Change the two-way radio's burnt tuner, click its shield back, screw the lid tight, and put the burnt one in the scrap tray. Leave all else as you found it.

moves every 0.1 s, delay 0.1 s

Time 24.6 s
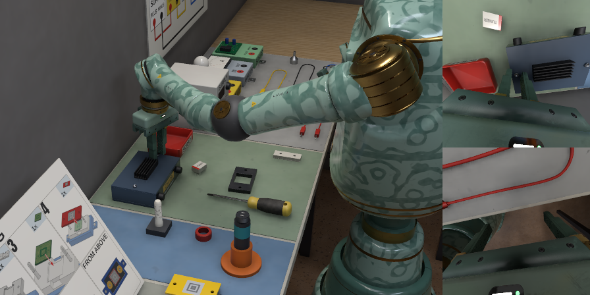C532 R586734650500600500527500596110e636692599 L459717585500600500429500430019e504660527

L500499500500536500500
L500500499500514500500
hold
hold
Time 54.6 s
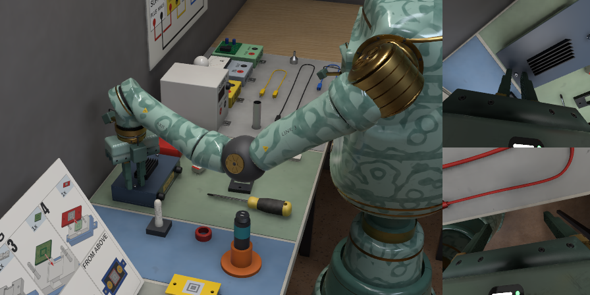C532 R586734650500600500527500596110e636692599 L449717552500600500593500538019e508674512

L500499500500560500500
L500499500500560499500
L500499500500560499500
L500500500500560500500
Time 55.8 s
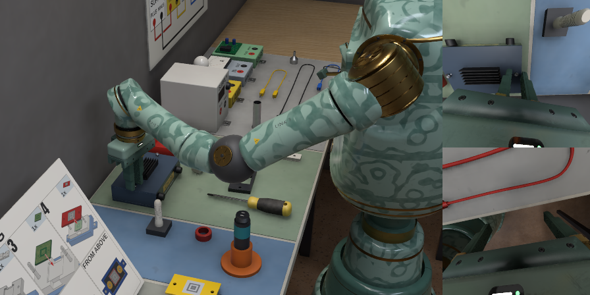C532 R586733650500600500527500596110e636692599 L449717552500600500439500421019e503669504

L500499500500536500500
L501499500500514500500
hold
hold
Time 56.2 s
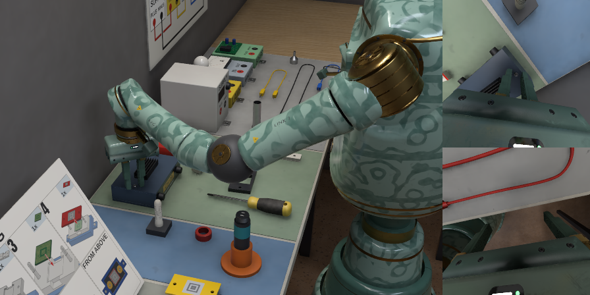C532 R586734650500600500527500596110e636692599 L449717552500600500407500464019e502668503

L500500500500475500481
L500500500500451500500
L500500500500441500500e504505505
L500500500500440500500
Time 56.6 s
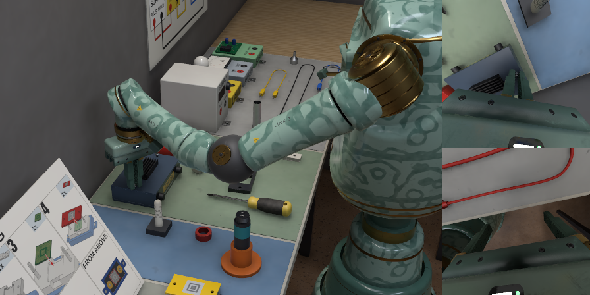C532 R586733650500600500527500596110e636692599 L449717552500600500424500435008e502668503

L500500500500439501500
L500500500500439501500
L501500500500440501500
L501500500500440500500
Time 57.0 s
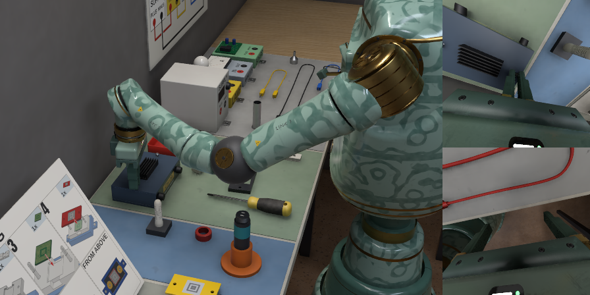C532 R586733650500600500527500596110e636692599 L448717552500600500490500401008e504670505

L501500501501440500500
L501500501501440500500
L501500501500439500500
L500500501500439500500
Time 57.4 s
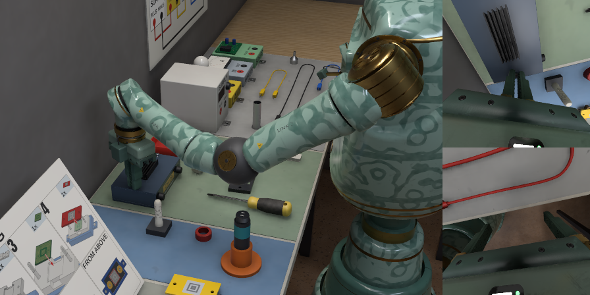C532 R586733650500600500527500596110e636692599 L449717552500600500577500436008e505672507

L500500501500440500500e507504510
L500500501500440501500
L500500501500440501500
L500500501501439501500
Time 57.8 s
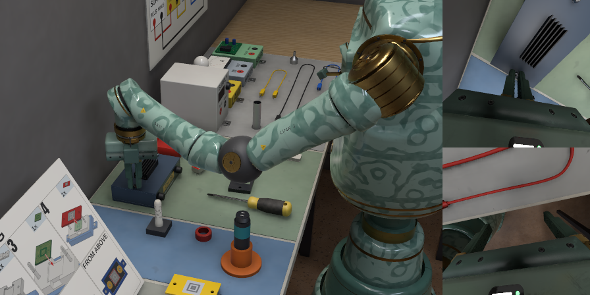C532 R586733650500600500527500596110e636692599 L449717552500600500600500507008e507673511

L500500501501439501500
L500500501501440501500
L500500501500440500500
L500500501500440500500
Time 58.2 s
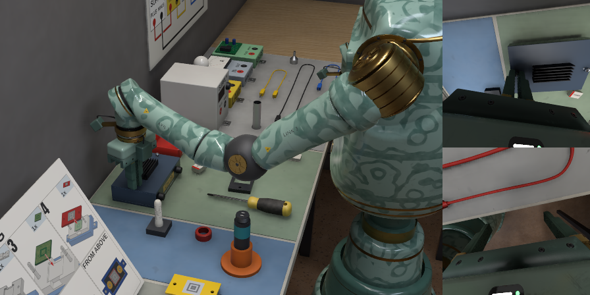C532 R586733650500600500527500596110e636692599 L449717552500600500549500587008e510675516

L500500501500439500500
L500500501500439501500
L500500500500440501500e507501513
L500500500500440501500
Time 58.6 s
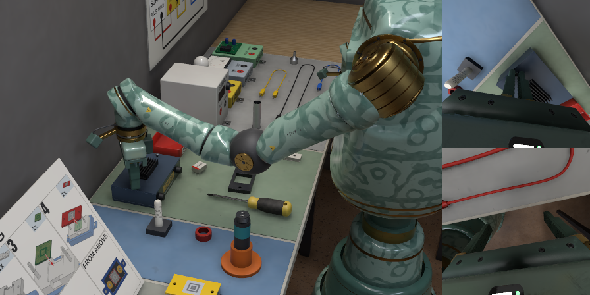C532 R586733650500600500527500596110e636692599 L449717552500600500464500593008e513675522

L500500500501440501500
L500500500501447501511
L500500500500488500500e501500501
L500500500500533500500
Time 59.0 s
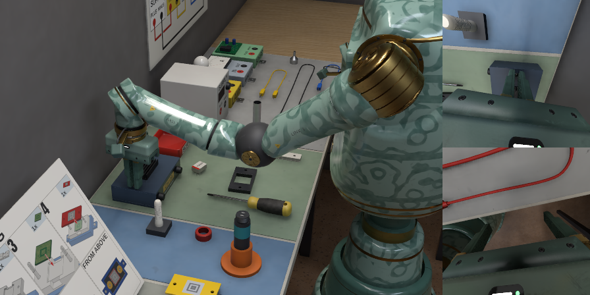C532 R586733650500600500527500596110e636692599 L448717552500600500407500536019e516675528

L500500499500556500500
L501500500500560499500
L500499500500560499500e492499483
L500499500500560500500
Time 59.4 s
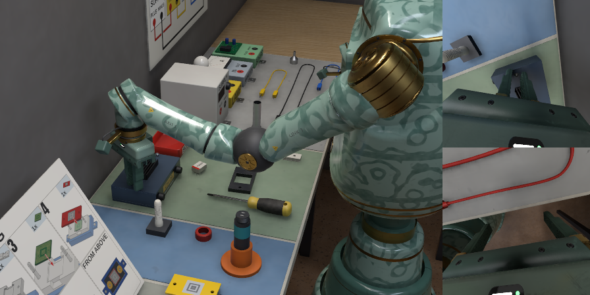C532 R586733650500600500527500596110e636692599 L449717552500600500446500584019e514676524

L500500499500560500500
L500500500500560499500
L500499500500561499500
L500499500500561499500
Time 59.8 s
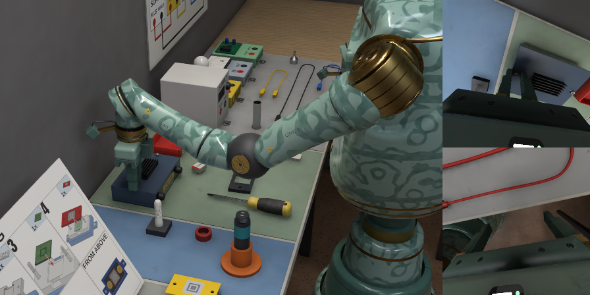C532 R586733650500600500527500596110e636692599 L449717552500600500530500595019e511675517

L500500500500560500500
L500500500500560500500
L500500500500560499500
L500499499500560499500
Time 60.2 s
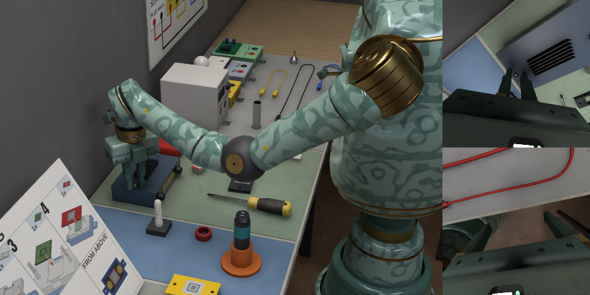C532 R586734650500600500527500596110e636692599 L449717552500600500592500538019e508674512

L500499500500560500500
L500499500500560500500
L500500500500560499500
L500500500500561499500
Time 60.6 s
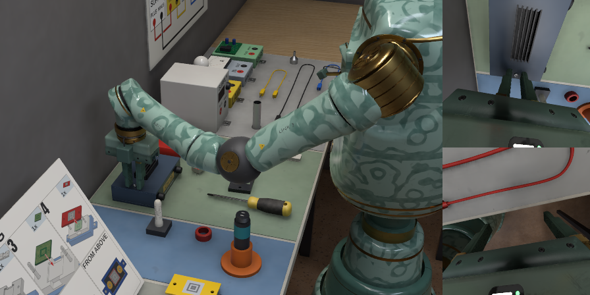C532 R586733650500600500527500596110e636692599 L449717552500600500589500454019e506672509

L500499500500561500500
L500499500500560500500
L501500500500560499500
L500500500500560499500
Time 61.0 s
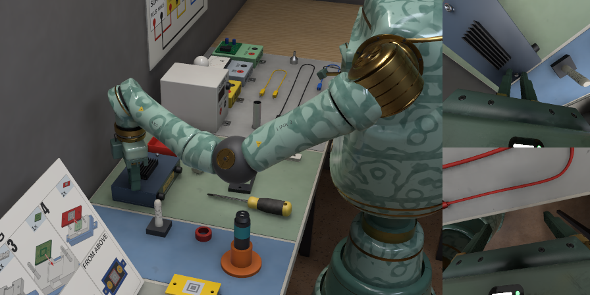C532 R586733650500600500527500596110e636692599 L448717552500600500521500402019e504670506

L500499500501560500500
L500499499501560500500
L501500499500561500500
L500500500500557500500
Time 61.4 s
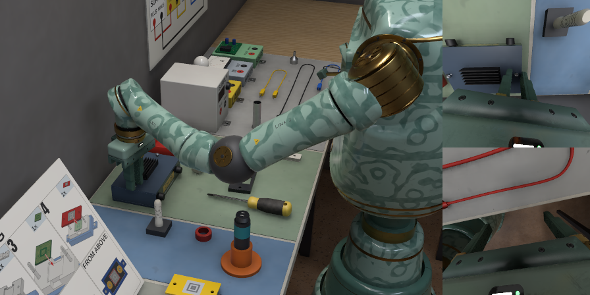C532 R586734650500600500527500596110e636692599 L449717552500600500439500421019e503669504

L500499500500536500500
L500499500500514500500
hold
hold
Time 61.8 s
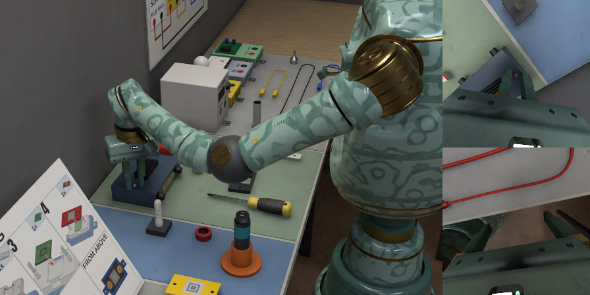C532 R586734650500600500527500596110e636692599 L449717552500600500407500464019e502668503

L500500500500475500481
L500500500500451500500
L501500500500440500500
L501500500500440500500
